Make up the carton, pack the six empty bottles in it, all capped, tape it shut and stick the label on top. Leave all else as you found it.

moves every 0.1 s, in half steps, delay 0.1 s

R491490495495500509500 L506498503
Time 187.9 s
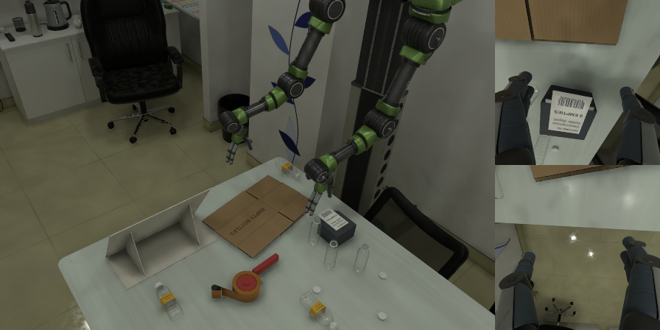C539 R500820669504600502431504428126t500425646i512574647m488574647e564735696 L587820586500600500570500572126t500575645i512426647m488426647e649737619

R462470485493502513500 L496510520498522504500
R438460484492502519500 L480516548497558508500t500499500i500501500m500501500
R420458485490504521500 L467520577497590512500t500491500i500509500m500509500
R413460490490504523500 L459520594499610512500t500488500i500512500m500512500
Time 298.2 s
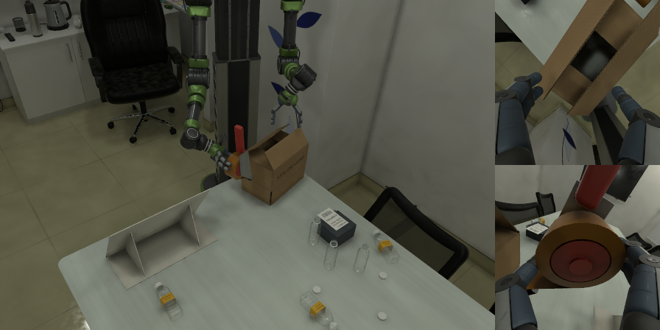C539 R495779596573514433444455430098t500445645i512561647m488560647e448734703 L551770661500597474401503513105t500562645i512440647m488440647e556738756

R507496511 L500574504
R507496511500502498500 L500568502
R507496511 L498564504
R507496513 L500554504
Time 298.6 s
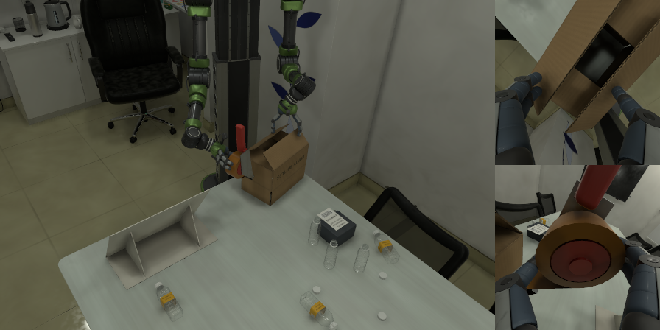C539 R496779598572513432444455431098t500445645i512561647m488560647e448734705 L551781661500597474401504513106t500562645i512440647m488438646e556738758

R509498515 L500548504
R521502526 L500540504m500504501
R530506537 L500536504m500505501
R532508541 L500528504500500502500t500500501m500506501
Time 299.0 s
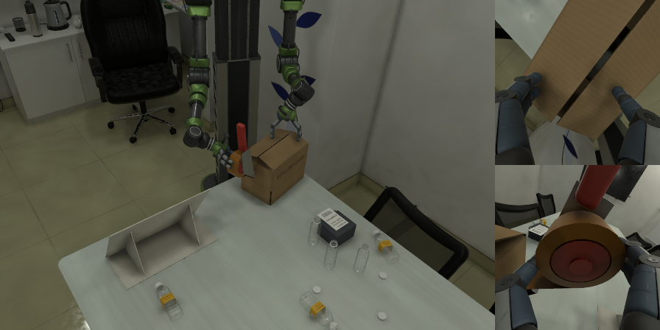C539 R499780601572513432443455431098t500445645i512561647m488560647e449735708 L551788661501596474401505513106t500562645i512440647m488436646e556738758

R528508538
R518502522 L500516504m500506502
Lm500507502
R504498504
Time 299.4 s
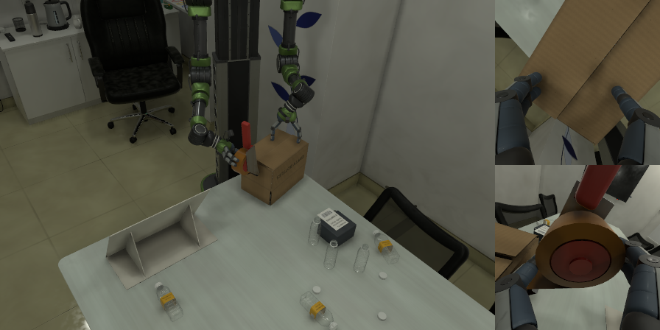C539 R503781606572513432443455431098t500445645i512561647m488560647e450736713 L552789661501596473401504513106t500562646i512440647m488437646e556738758

Lm500507502
hold
Lm500508503
R502498504
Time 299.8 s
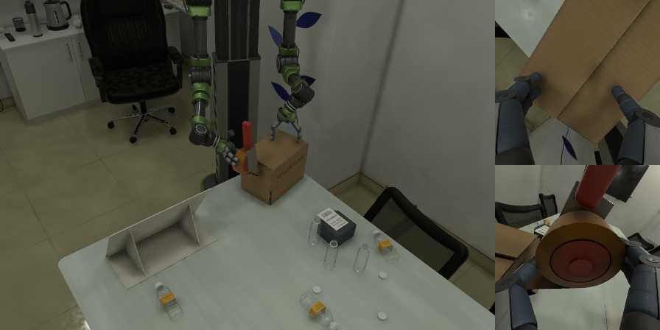C539 R503781606572513432443455431098t500445645i512561647m488560647e450736713 L552789661500596474401504513106t500562646i512440647m488437646e556738758

R505498506 Lm500509503
R505498508502500500500 Lm500509502
hold
Lt500498500i500501500m500505501
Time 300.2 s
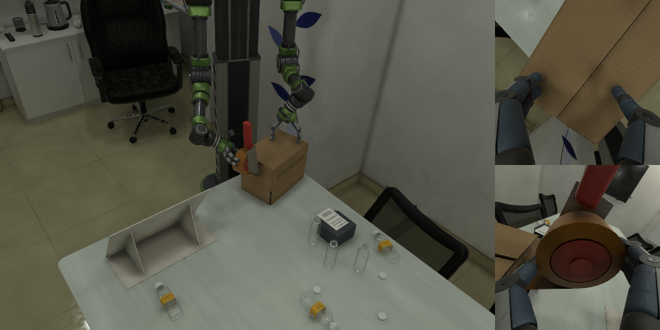C539 R503781606572513432443455431098t500445645i512561647m488560647e450736713 L552789661501596474401504512106t500562646i512440647m488438647e556738758

R503498506 Lt500493501i500505501m500506501
Lt500489502i500508501m500509502
Li500506501m500509502
R503494506 Lt500495501i500501500m500508502
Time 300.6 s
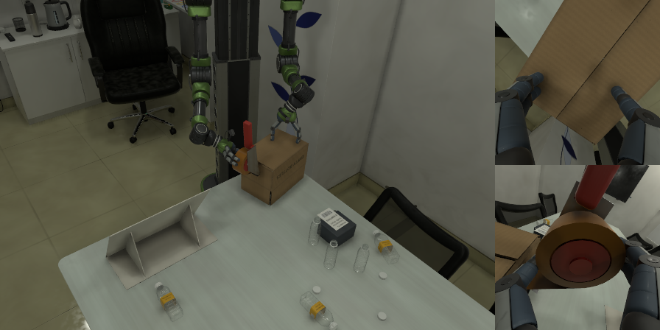C539 R503781606572513432443454432098t500445645i512561647m488560647e450736714 L551789661500596474401503513101t500560646i512446648m488436646e556738758

R503476506 Lt500497500i500497499m500507501
R505454506 Lt500499500i500496499m500506501
R505434508500500500500i500469500m500466500 Li500496499
R507426511496498502500 Lt500499500
